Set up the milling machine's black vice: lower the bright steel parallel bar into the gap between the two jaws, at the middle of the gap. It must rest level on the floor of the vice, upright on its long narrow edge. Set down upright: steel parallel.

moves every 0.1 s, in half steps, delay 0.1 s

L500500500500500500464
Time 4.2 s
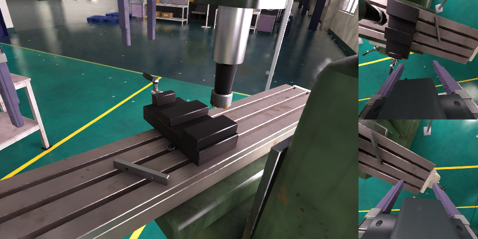C530 R434549314500600500446500416080e388498284 L478530392500600500446500416080e441493426

L501506496500500498500
L502516487497498495500
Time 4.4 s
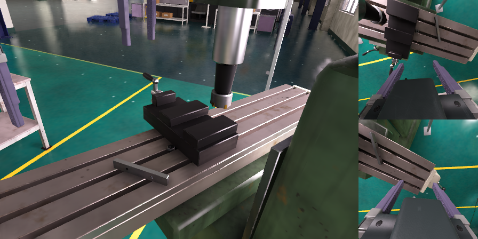C530 R434549314500600500446500416080e388498284 L478530392500600500446500416080e441493426

L503534475494496491500
L506552458491494484500
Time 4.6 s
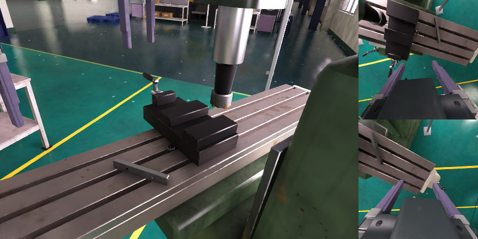C530 R434549314500600500446500416080e388498284 L478532390502600499447500415070e440494426

L507570443487492478500
L507582433485492475500
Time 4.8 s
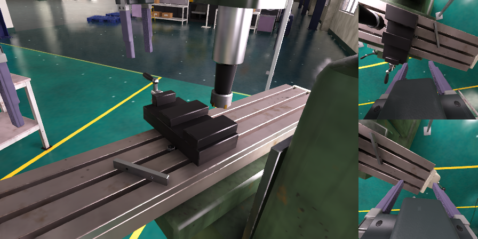C530 R434549314500600500446500416080e388498284 L479540384511599495449501414048e439497428

L508590429482492473500
L509592427482492471500
